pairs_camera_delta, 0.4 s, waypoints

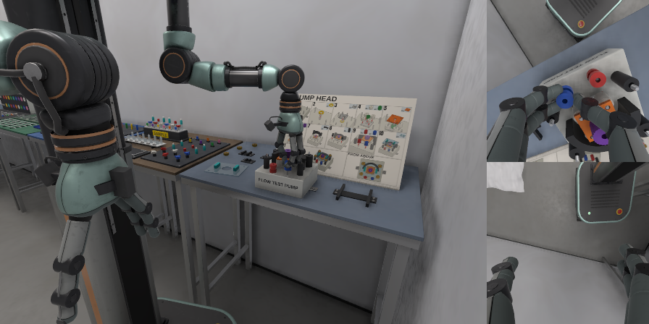R -168 129 337, 1 94 35, 23 -35 91, 126, tips 0 -75 146, 12 74 147, -12 74 147. L 132 -4 766, 2 94 35, -48 -30 82, 11, tips 0 13 145, 12 -14 146, -12 -15 146. Base. Camera 374, -2 -94 -35

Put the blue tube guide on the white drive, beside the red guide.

R: position x=+0 y=+0 z=+0 | L: position x=+0 y=+15 z=+7 grip=-11 thumb thumb_x=+0 thumb_y=-4 thumb_z=-2 index index_x=+0 index_y=+4 index_z=-2 middle middle_x=+0 middle_y=+4 middle_z=-2 | base forward=+0 left=+0 turn_left=+0.0
